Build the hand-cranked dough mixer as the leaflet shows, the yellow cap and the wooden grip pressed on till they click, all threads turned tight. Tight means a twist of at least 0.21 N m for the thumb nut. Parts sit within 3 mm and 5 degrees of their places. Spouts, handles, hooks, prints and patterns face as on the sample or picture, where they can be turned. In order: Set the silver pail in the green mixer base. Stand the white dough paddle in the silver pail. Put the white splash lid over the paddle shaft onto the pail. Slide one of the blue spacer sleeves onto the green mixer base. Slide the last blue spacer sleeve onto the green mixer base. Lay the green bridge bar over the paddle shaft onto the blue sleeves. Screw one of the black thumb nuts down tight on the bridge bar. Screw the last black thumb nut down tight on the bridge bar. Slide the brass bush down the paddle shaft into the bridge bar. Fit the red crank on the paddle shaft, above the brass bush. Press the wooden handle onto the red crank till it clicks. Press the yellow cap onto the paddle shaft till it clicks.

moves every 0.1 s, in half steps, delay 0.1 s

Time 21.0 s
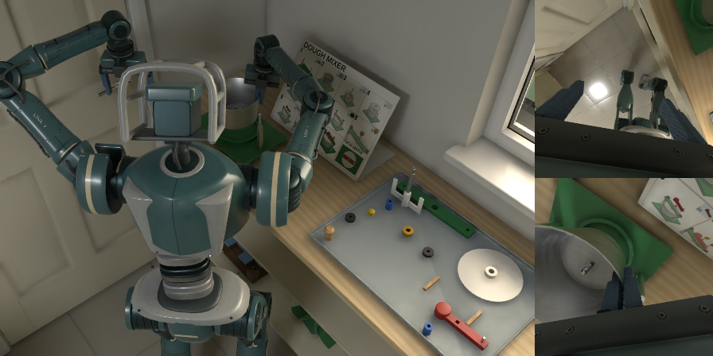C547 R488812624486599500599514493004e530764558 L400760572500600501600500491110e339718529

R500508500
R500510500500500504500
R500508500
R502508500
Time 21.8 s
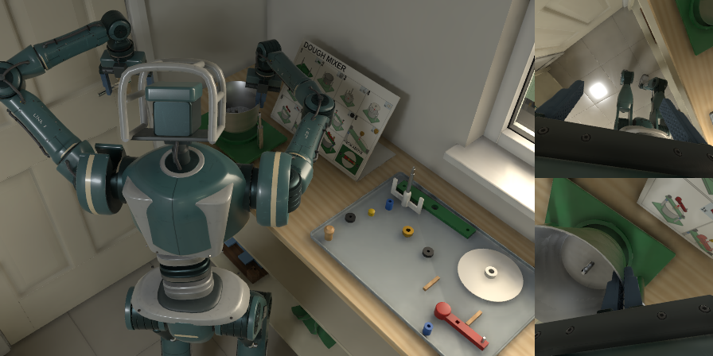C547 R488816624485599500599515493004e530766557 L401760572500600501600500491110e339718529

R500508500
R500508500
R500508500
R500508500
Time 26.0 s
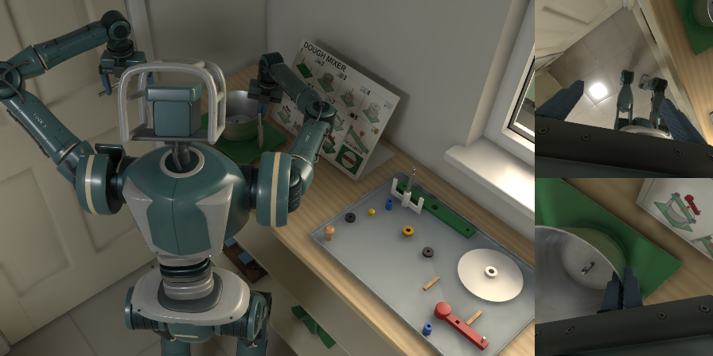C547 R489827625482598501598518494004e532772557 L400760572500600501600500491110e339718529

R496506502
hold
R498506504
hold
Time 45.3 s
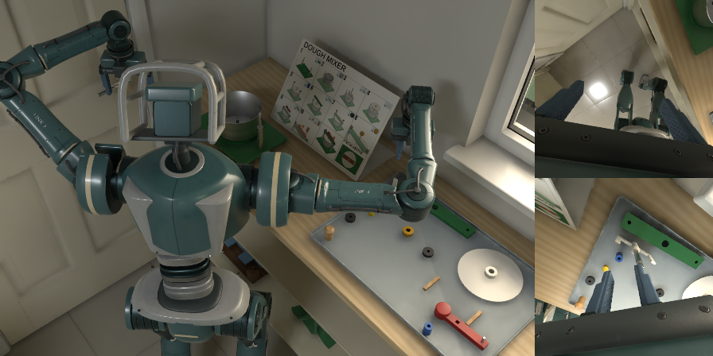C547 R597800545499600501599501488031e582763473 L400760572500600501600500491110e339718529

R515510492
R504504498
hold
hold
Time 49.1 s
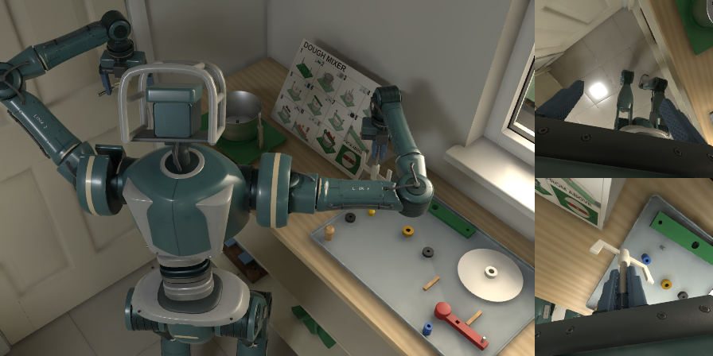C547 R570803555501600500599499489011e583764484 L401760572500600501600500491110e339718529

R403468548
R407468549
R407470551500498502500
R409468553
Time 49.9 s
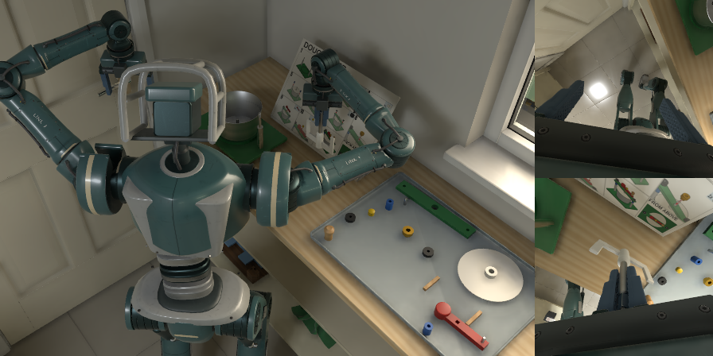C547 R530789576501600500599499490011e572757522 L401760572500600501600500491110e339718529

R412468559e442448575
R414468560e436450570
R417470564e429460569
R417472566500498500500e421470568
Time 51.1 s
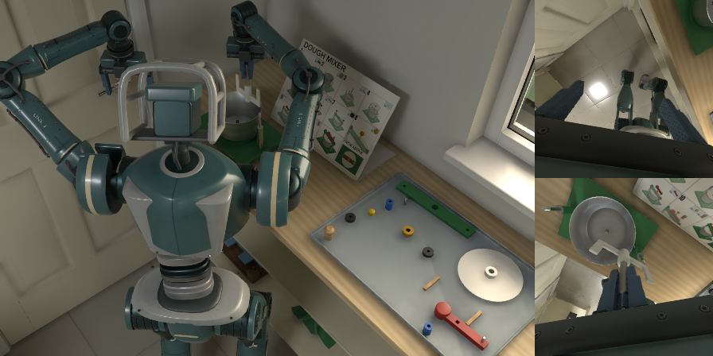C547 R476782618501600499600499491011e514745559 L400760572500600501600500491110e340718529

R463578543
R481582524
R495576509
R502562502
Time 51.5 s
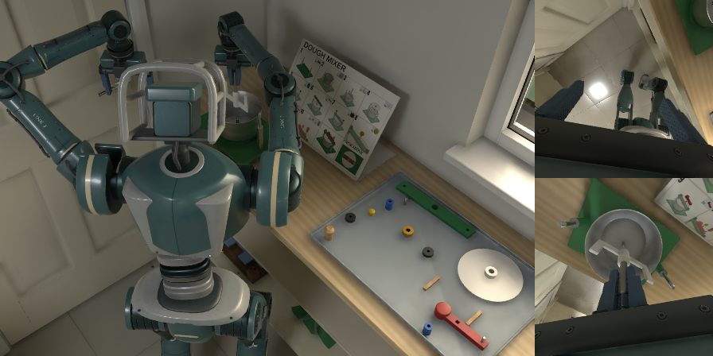C547 R469798626501600500600499491011e506754561 L400760572500600501600500491110e339718529

R502544500
R500522500
hold
hold
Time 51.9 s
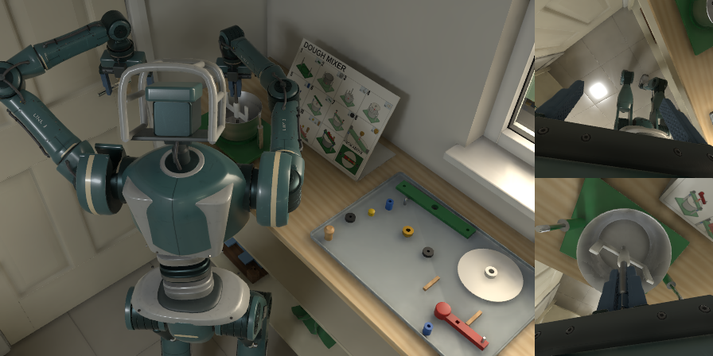C547 R469806626501600500600499491011e507757561 L400760572500600501600500491110e339718529

hold
R502502498
R502506498
R502510498
R502512498
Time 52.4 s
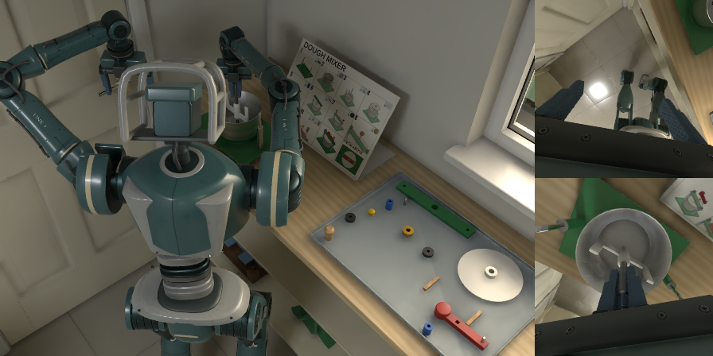C547 R470807626501600500600499491011e508757561 L401760572500600501600500491110e339718529

R502512498
R500510500
R500510500
R500510500
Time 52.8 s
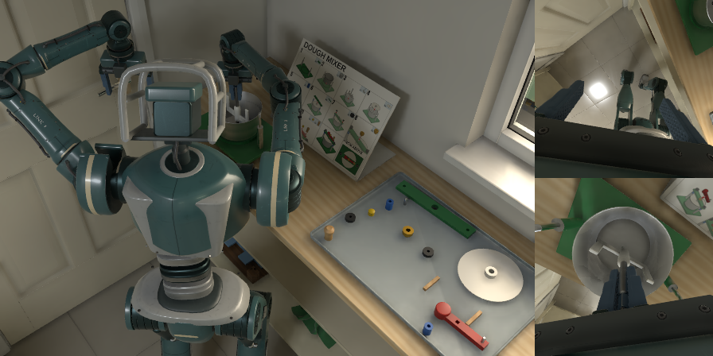C547 R470809625501600500600499491011e508758561 L401760572500600501600500491110e339718529

R500512500500500502500
R500512500
R500510500
R500510500
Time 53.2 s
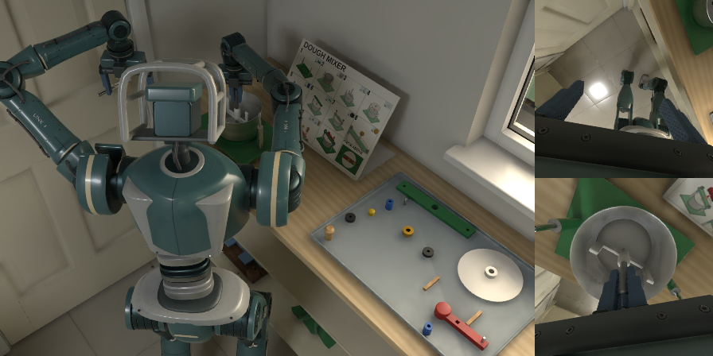C547 R470812626500600500600500491011e509760562 L401760572500600501600500491110e339718529

R500512500
R500512500
R500510500
R500510500
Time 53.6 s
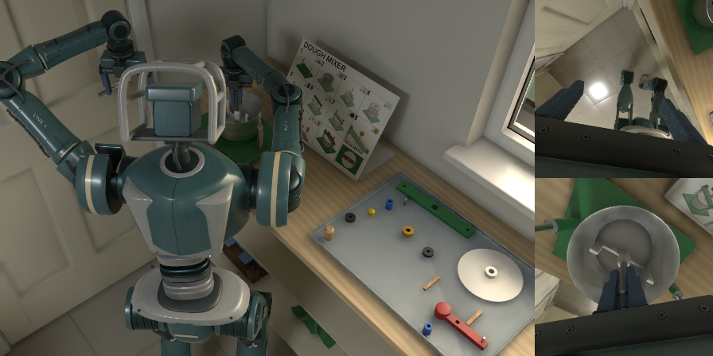C547 R470814626500600500600500491011e509761562 L400760572500600501600500491110e339718529

R500510500
R500512500
R500512500
R500510500
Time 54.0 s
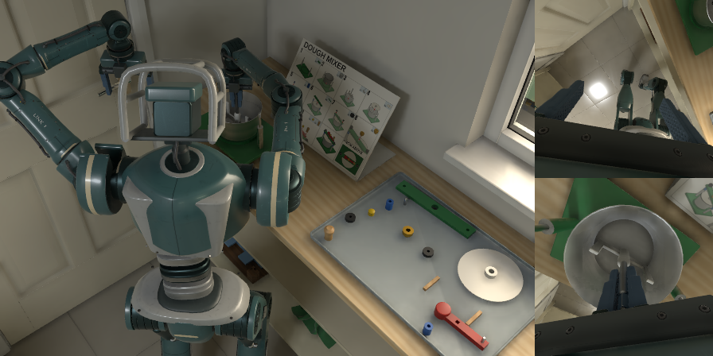C547 R470817626500600500600500491011e509762562 L400760572500600501600500491110e339718529

R500510500
R500512500
R500512500
R500510500
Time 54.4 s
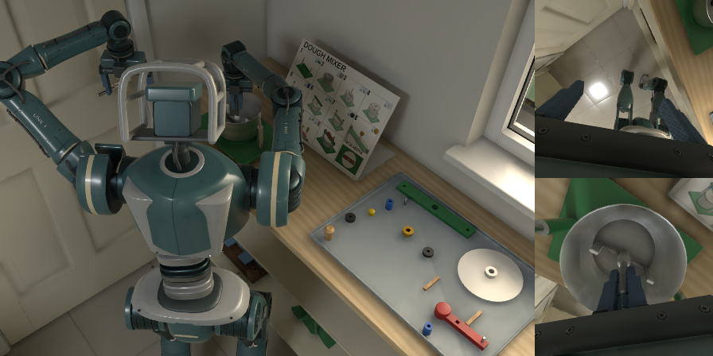C547 R470819626500600500600500491011e509763562 L400760572500600501600500491110e339718529

R500512500
R500500500
hold
hold
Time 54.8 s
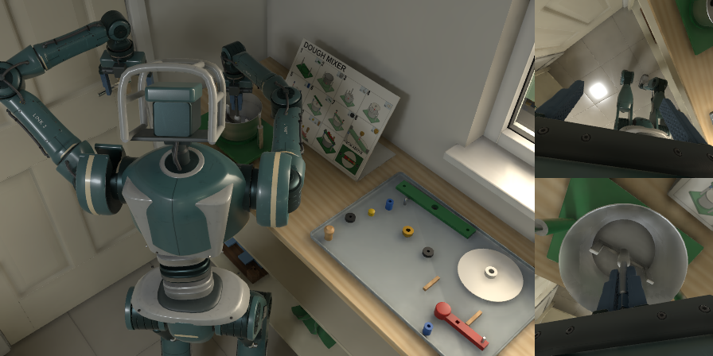C547 R470819626500600500600500491011e509763562 L400761572500600501600500491110e339718529

hold
hold
hold
R500500500500500500515
hold
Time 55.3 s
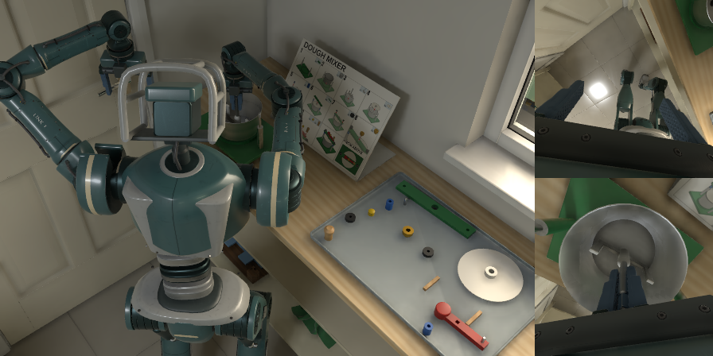C547 R470819626500600500600500491012e510763562 L400760572500600501600500491110e339718529

hold
hold
hold
hold
R500480500
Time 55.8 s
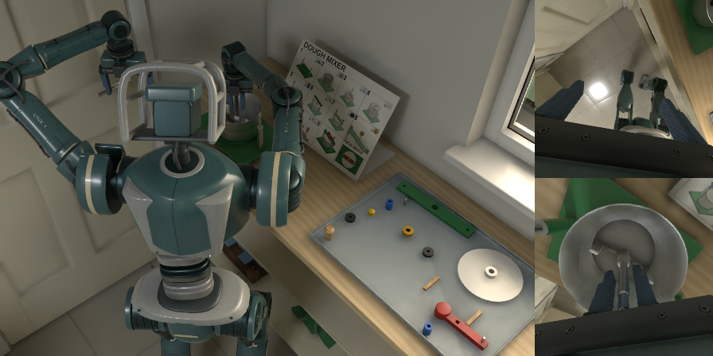C547 R470819626500600500600500491026e510763562 L400760572500600501600500491110e339718529

R500456500
R500434500
R500422500
R502424500
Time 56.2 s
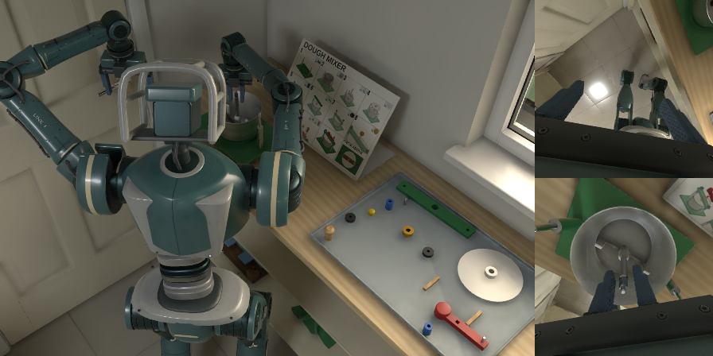C547 R470809626500600500600500491026e509759561 L400760572500600501600500491110e339718529

R505434495
R518456484
R533480472
R550500460
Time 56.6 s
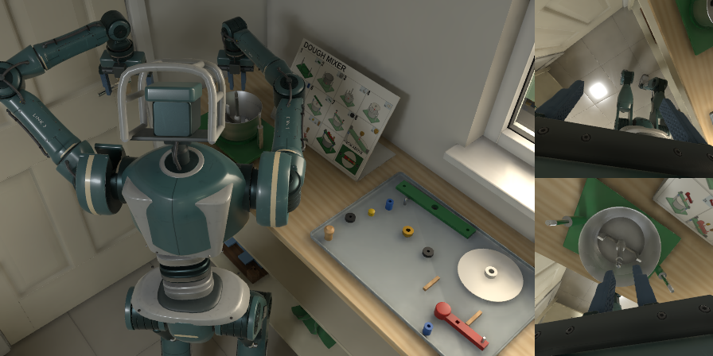C547 R472797623500600500600500492026e511752561 L400760572500600501600500491110e339718529

R560508449
R571514437498500500500
R579518432498500500522
R582518430
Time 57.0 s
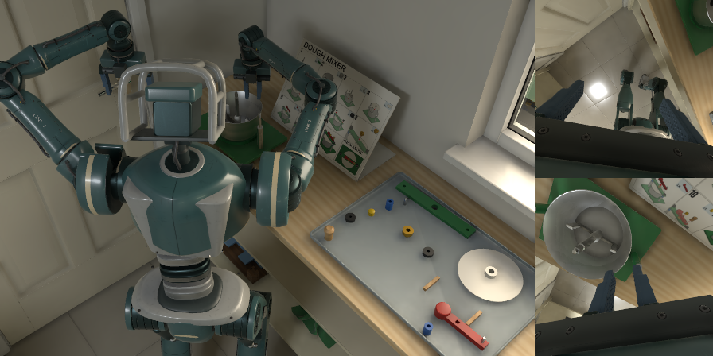C547 R488799610500600500600500491030e537753554 L400760572501600501600500491110e339718529

R582518430
R582518430
R580518430
R582520430
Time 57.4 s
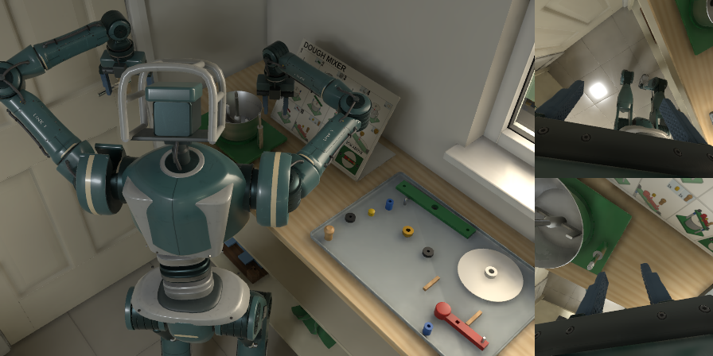C547 R506803595500600500600500491048e558756541 L400760572501600501600500491110e339718529

R580518430
R582518430
R582518430
R581518432
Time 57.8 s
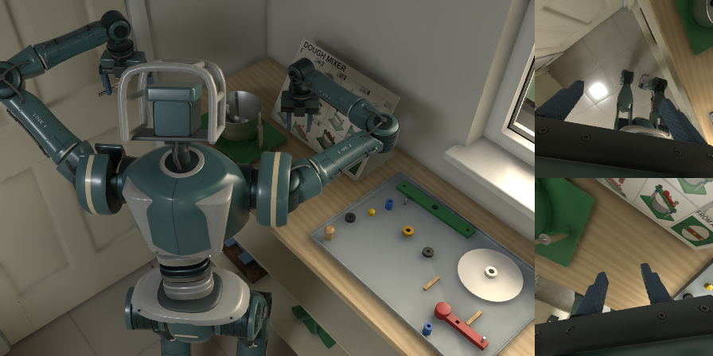C547 R524807581500600500600500491048e572759523 L401760572501600501600500491110e339718529

R582518430
R580518430
R580518430
R582518430
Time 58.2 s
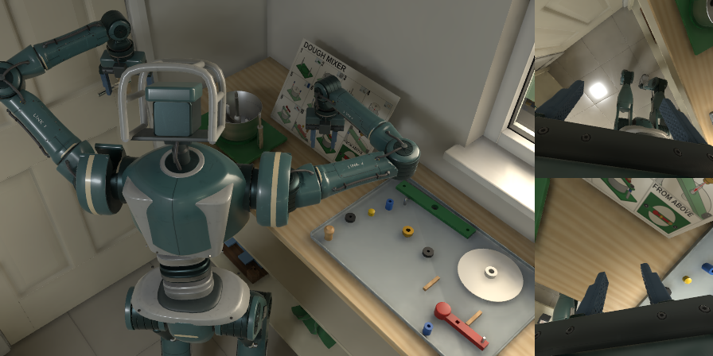C547 R542811566500600500600500491048e581763501 L400760572501600501600500491110e339718529

R581516432
R583516432
R581518432
R582518430
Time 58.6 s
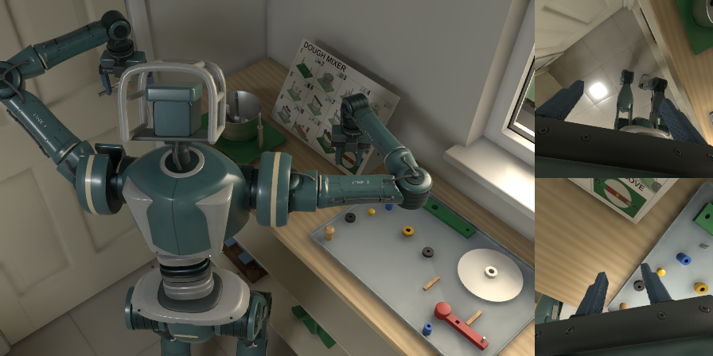C547 R559815551500600500600500492048e582765480 L400760572500600501600500491110e339718529

R582518430498500498500e488512411 Le500500500
R582518430
R581516432
R580518430
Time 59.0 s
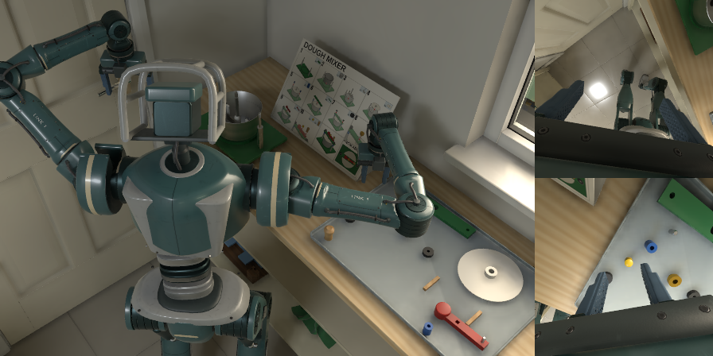C547 R577818536500600499600500492048e579767461 L401760572500600501600500491110e339718529

R580518430
R584518430e475508442
R582516430e479508456
R582518430e479506460
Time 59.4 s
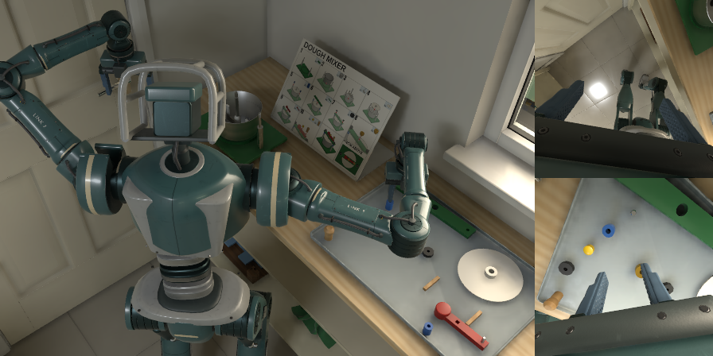C547 R595822522499600500600500491048e574768449 L400760572500600501600500491110e339718529

R580516430500500498500e482502468
R580516430e485502474
R580518430e490498483
R581518432e495502493
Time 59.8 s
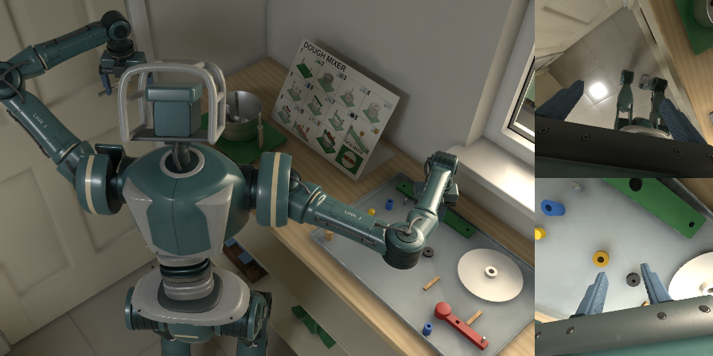C547 R612826507500600500600500491048e571768444 L400761572500600501600500491110e340718529

R582518428e500504500
R582518428498500498500e505502507
R580518430e508502513
R581516432e512504521
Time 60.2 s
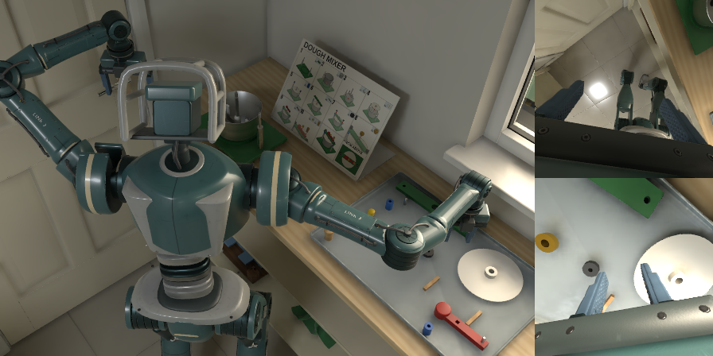C547 R628829494500600499600500491048e571769444 L401760572500600501600500491110e339718529

R577516435
R568516444
R559518453
R541520469
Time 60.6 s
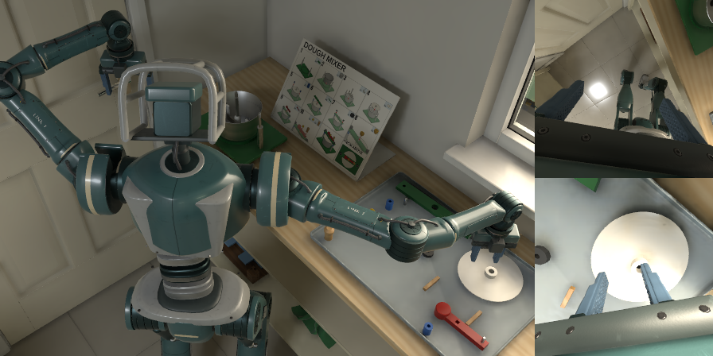C547 R645834480500600500600500491048e576769452 L400760572500600501600500491110e339718529

R524520481
R511514493
hold
hold
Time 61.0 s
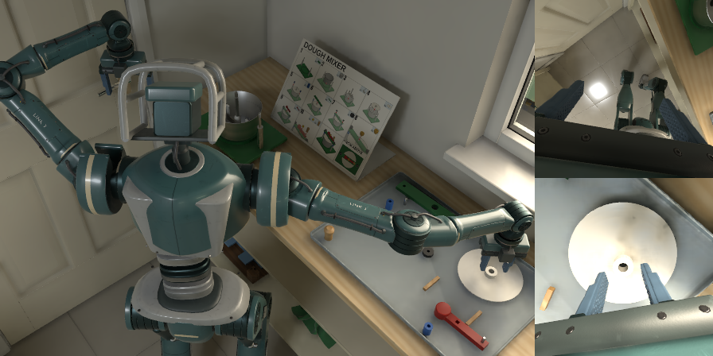C547 R648837477500600500600500491048e577770456 L400760572500600501600500491110e339718529

hold
R500506502
R500512504
R501510506
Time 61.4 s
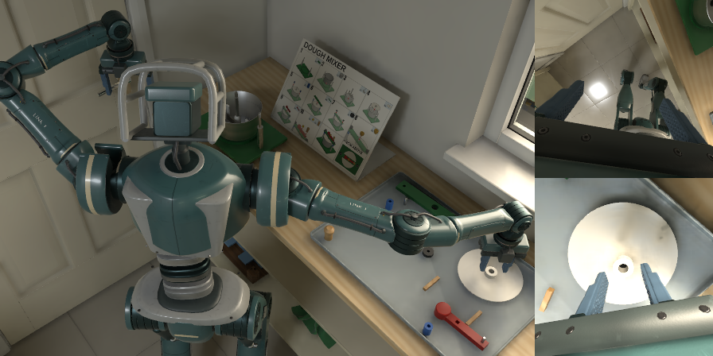C547 R648838478500600500600500491048e577770456 L400760572500600501600500491110e339718529

hold
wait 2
R498502500
R498508500
R500512498500500502500
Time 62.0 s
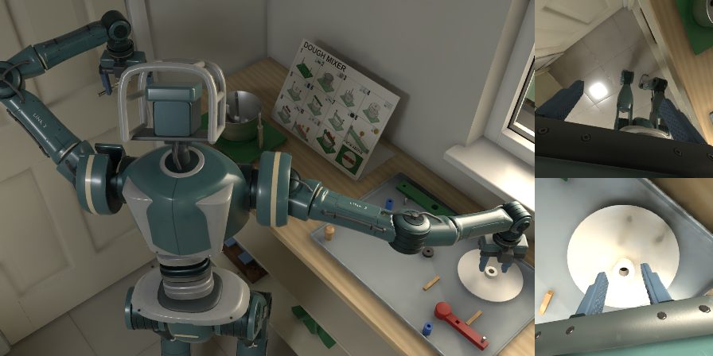C547 R648839478500600500600500491048e577771456 L400760572500600501600500491110e339718529

R500512500
R500510500
R500510498
R500512498
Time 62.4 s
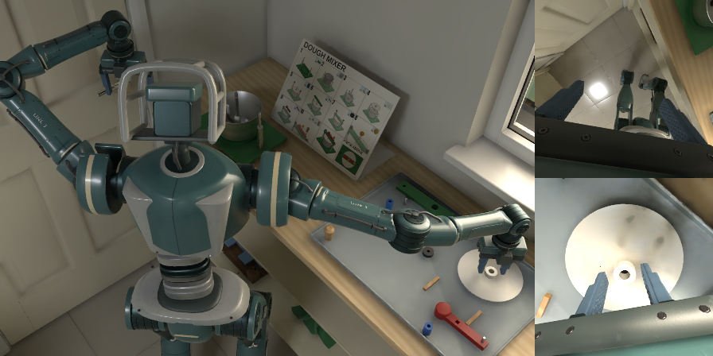C547 R648841478500600500600500491048e578771457 L400760572500600501600500491110e339718529

R500512500
hold
hold
R498500500500500500460
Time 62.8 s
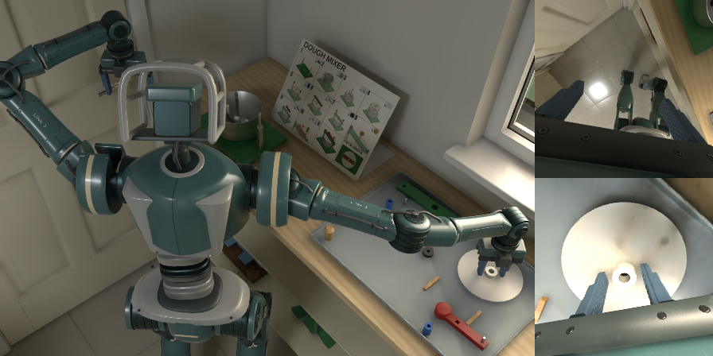C547 R648843478500600500600500491048e578772458 L401760572500600501600500491110e339718529

R498502500500500500460
R500502500500500500460
R500500500500500500464
hold
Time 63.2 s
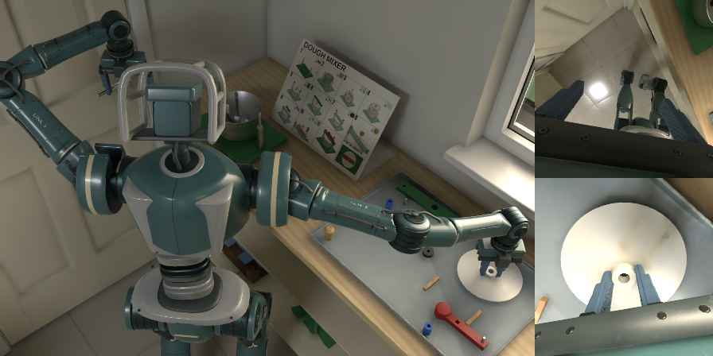C547 R648843478500600500600500491031e578772458 L400760572500600501600500491110e339718529

hold
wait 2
R496480504
R487462512e491492477
R467458528e483494462
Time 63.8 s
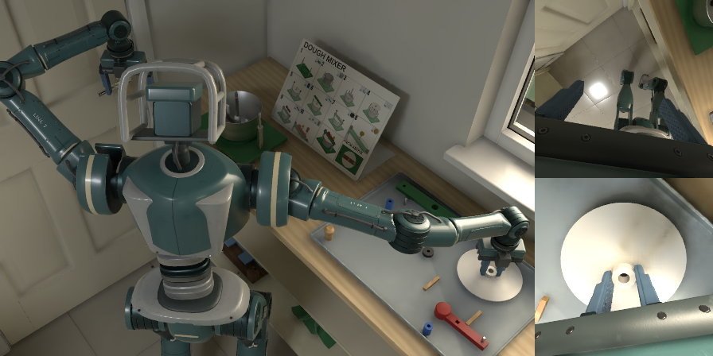C547 R647841479500600500600500491031e577771455 L401760572500600501600500491110e339718529

R447462546502500500500
R431468560
R421474568
R418476572e487498477
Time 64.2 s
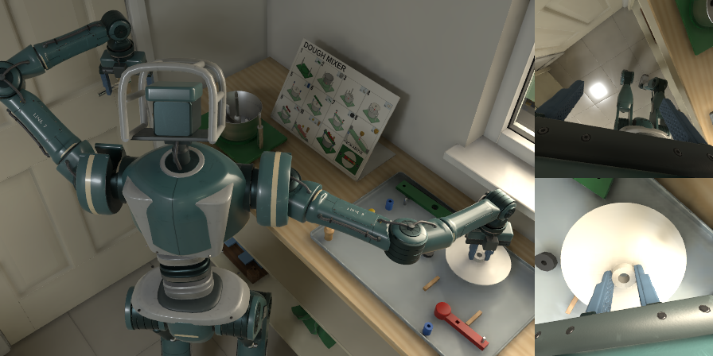C547 R635833488500600500600500491031e572768446 L401760572500600501600500491110e339718529

R416478572e490498483
R416478574e495500493
R416478572e500500500
R418476574e505496507
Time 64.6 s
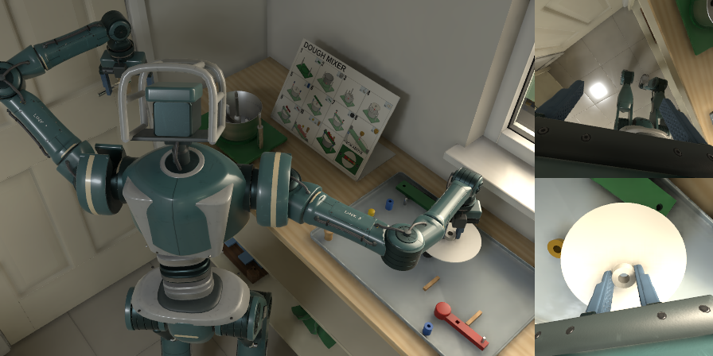C547 R617828503501600500600499491031e571768444 L401760572500600501600500491110e339718529

R416478572e510500517
R418476572
R416476572
R416478570
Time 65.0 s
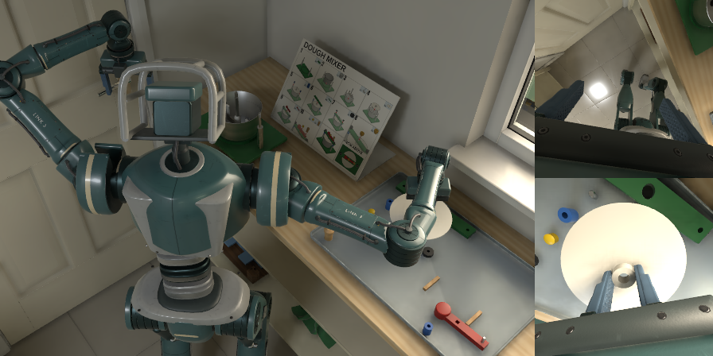C547 R599823518500600500600500491031e574767449 L401760572500600501600500491110e339718529

R418478572
R418476572e524498554
R418476572e523502562
R418476570
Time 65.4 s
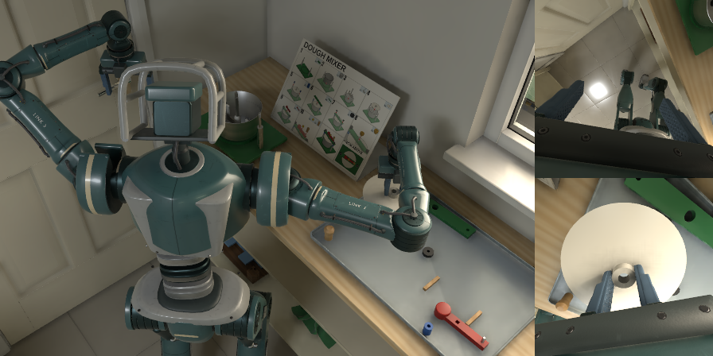C547 R581818533500600499600500491031e579767460 L400761572500600501600500491110e339718529

R416476572
R416478570
R418476572502500502500
R420476570
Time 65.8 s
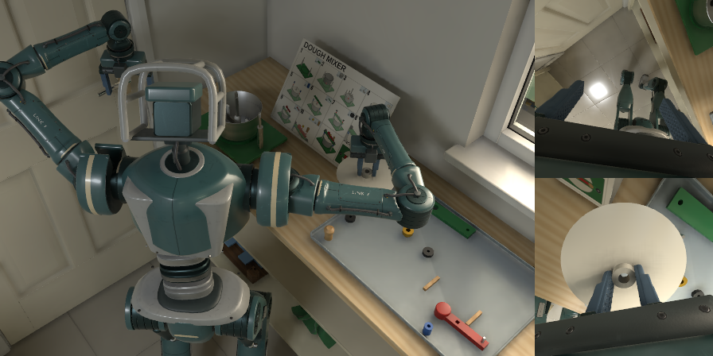C547 R563813548501600499600499492031e582765478 L400760572500600501600500491110e339718529

R418476570
R418478570
R416476572e484480605
R418476570
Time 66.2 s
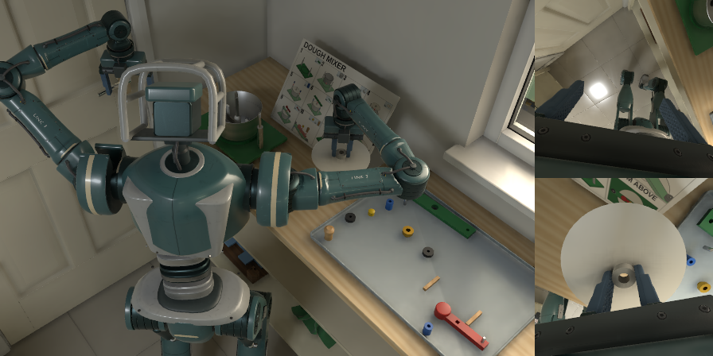C547 R545808563500600500600500491031e581762501 L401760572500600501600500491110e339718529

R418476570
R418478570
R418476572
R416476572
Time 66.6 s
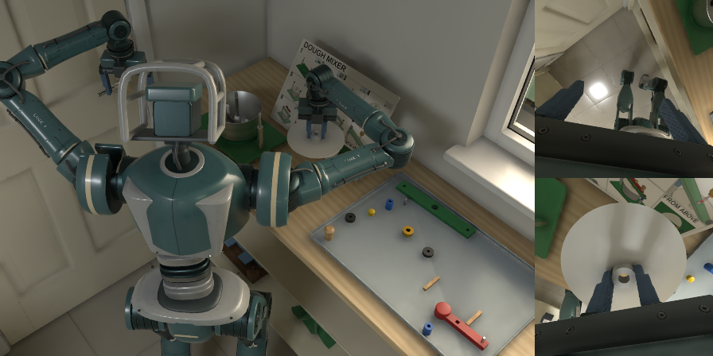C547 R530804576500600500600500491031e575759517 L401760572500600501600500491110e339718529

R418476570
R418478570e433476580
R418478570
R420480570500500500500
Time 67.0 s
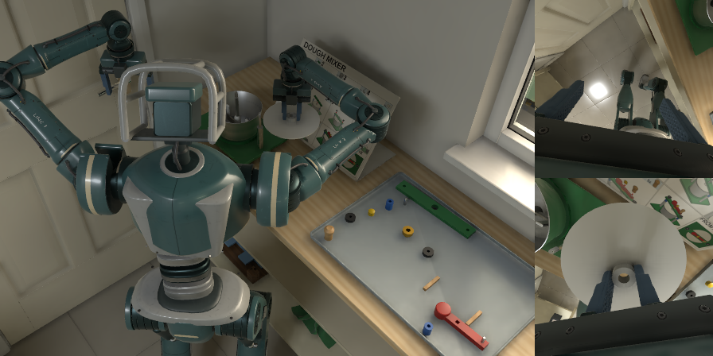C547 R509798593500600499600500491031e557754540 L401760572500600501600500491110e340718529

R420482570
R418484572
R418486570
R418490570
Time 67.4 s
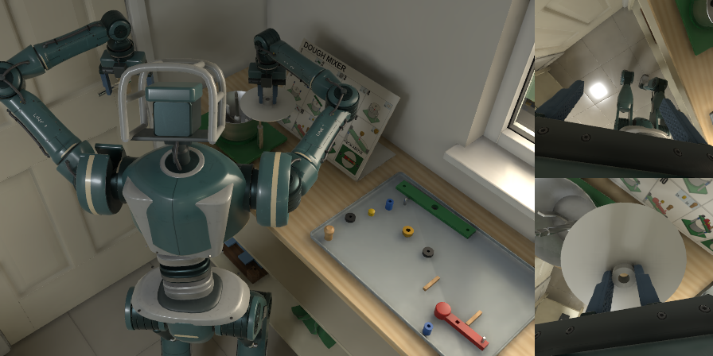C547 R491794608500600499600500491031e537751554 L401760572500600501600500491110e340718529

R422494570
R431498562
R442502553
R462512537
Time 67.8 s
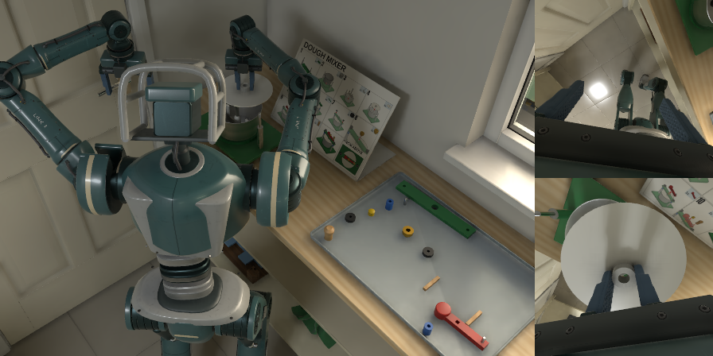C547 R474793621500600499600500491031e512751560 L400760572500600501600500491110e340718529

R476518523
R491512513
hold
hold
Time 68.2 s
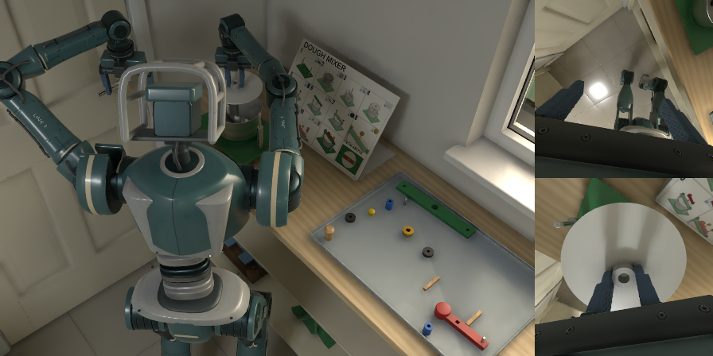C547 R470796626500600499600500491031e505752561 L400760572500600501600500491110e340718529

hold
R500502500
R500508498
R500510498498500498500
R502510500
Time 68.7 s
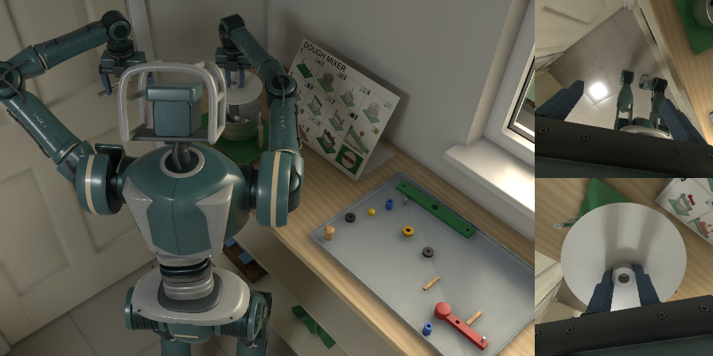C547 R470797626500600499600500491031e505753561 L400760572500600501600500491110e339718529

R500510500
R500512498
R500512498
R500510500
